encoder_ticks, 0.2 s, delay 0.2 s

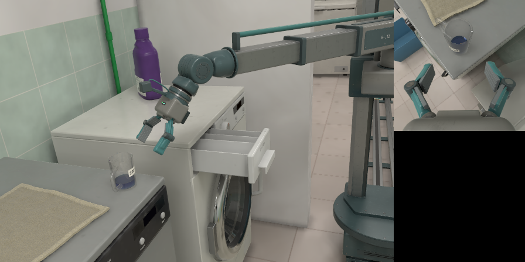R joints 35 93 220 215 0 -49 0, 914 -600 936, 57 -39 -72, -57 -82 -1, 90. Torso joints 569. Base. Camera 1649 -111 1323, -83 -40 -38, -39 91 -10
2444,3102,220,215,2050,1493,2051,90,569,0,0,2048

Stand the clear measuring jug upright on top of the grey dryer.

2444,3115,210,205,2049,1480,2052,90,569,0,0,2048
